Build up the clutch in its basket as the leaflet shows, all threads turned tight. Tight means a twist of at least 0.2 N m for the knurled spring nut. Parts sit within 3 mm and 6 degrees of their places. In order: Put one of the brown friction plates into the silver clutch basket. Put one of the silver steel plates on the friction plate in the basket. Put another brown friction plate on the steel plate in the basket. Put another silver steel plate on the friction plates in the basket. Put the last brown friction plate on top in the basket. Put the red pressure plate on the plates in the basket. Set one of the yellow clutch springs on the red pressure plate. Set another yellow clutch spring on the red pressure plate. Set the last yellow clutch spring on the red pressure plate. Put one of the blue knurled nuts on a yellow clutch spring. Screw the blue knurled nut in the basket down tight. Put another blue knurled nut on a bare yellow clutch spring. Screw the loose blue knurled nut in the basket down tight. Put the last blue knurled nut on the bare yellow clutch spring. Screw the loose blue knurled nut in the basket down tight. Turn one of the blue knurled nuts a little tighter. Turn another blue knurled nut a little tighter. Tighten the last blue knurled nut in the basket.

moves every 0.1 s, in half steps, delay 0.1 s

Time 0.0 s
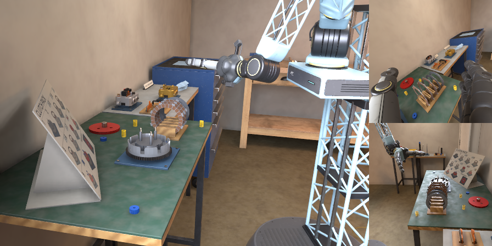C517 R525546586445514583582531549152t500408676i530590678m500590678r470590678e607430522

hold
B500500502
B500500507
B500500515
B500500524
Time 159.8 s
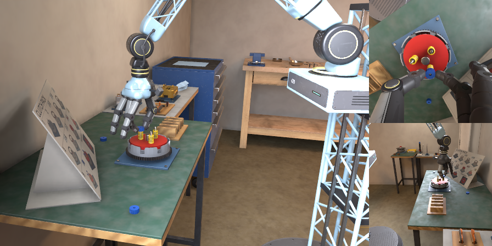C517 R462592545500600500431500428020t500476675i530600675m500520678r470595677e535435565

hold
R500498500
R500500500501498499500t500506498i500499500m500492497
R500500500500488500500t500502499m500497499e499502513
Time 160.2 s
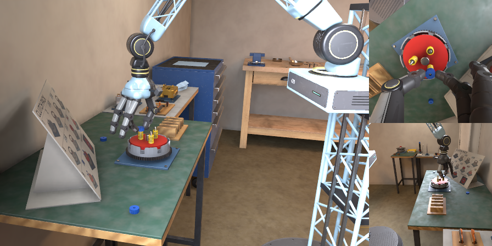C517 R462592545500600500430500428020t500477675i530600675m500520678r470595677e535435565

R500498500500472500500t500499500i500501500m500501500e499506531
R501498501500440500500i500501500
R500500500500410500500t500499500m500501500
R501500499500396500500t500499500
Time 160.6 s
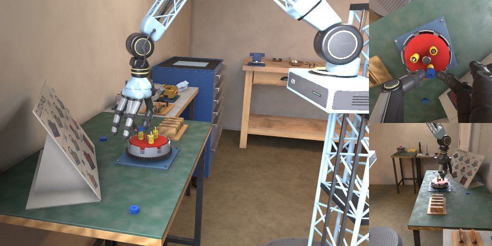C517 R462592545500600500455500411024t500475675i530600675m500522678r470595677e535437573

R503500500500394500500t500498500m500501500
R501502501500396500500
R500502500501396499500t500499500
R500500500500398497500i500504497m500501500r500505497
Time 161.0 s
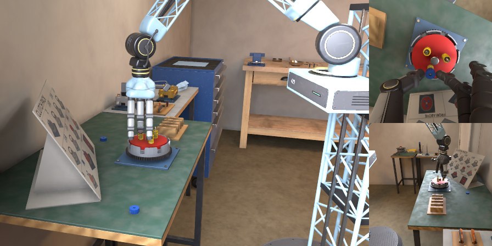C517 R463592545500600500529500404026t500473675i530600675m500523678r470595677e534440584

R500500500499400499500i500511493r500513493
R501500501499402499500i500515491m500501500r500517490
R501500501500400500500i500516489m500501500r500516490
R500500500500400500500t500499500i500513490m500501500r500515489
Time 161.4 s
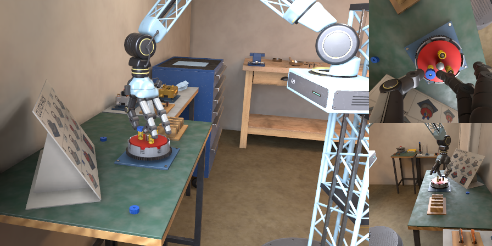C517 R463592545500600500585500448027t500473675i530613667m500524678r470609669e534446595

R501502501500402500500i500505496r500512491
R500500500500404500500i500507493r500509493
R500500500500406500500i500505496
R500500500499408499500i500505496
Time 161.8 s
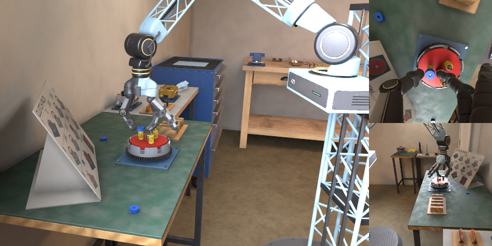C517 R463592545500600500599500516029t500473676i530620661m500525678r470623658e534452604

R500502500499408499500r500501499
R499500501500408500500
R499500501500410500500i500502498
R499500499500410500500
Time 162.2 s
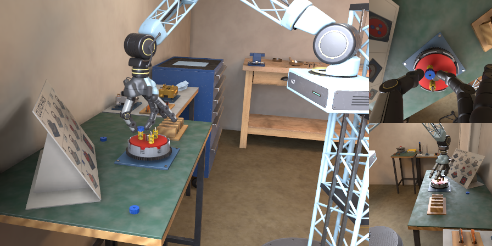C517 R463592545500600500568500573029t500473676i530624658m500525678r470624657e533458612

R500500500501410499500
R500500500501408499500
R499500499500408500500
R500500500499410499500
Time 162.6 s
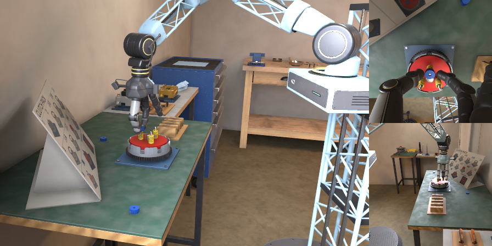C517 R462592545500600501509499600029t500473676i530625657m500525678r470624657e533465617

R500500500500412500500
R500500500500414500500
R499500499500412500500
R500500500501412499500
